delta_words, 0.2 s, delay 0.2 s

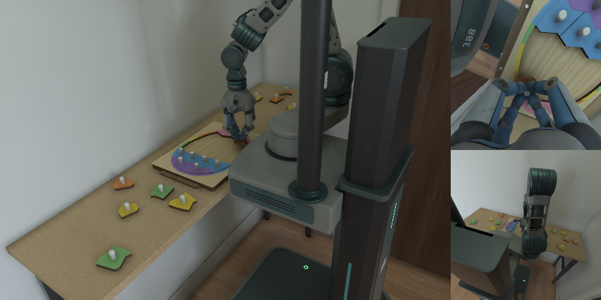R 3 593 1067, 1 100 1, -59 0 80, 9, tips 0 -12 157, 15 0 157, 0 15 157, -13 0 157. Base. Camera 1454, -4 52 85, 100 8 0

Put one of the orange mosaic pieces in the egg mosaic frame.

R left 1 down 8 near 1 tipaway 0 close 9t500507497i489500494m501488494r510500495 B500500500
